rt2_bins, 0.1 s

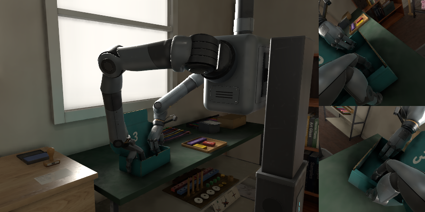R 511 -111 843, -12 -14 -98, -10 99 -13, 4, tips 15 33 123, 24 54 123, 6 54 120, -14 43 55. L 495 91 822, 0 9 -100, -1 100 9, 59, tips 16 -8 123, 27 -85 124, 6 -83 124, -13 -41 66. Base. Camera -290 869 1296, 63 -76 -16, -77 -63 0

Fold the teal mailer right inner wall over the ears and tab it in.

0 128 128 133 135 117 129 254 126 120 130 128 131 128 128 129 128 128 128 128 128 128 128 128 128 128 103 128 128 128 128 128 128 128 128 128 128 128 128 128 128 128
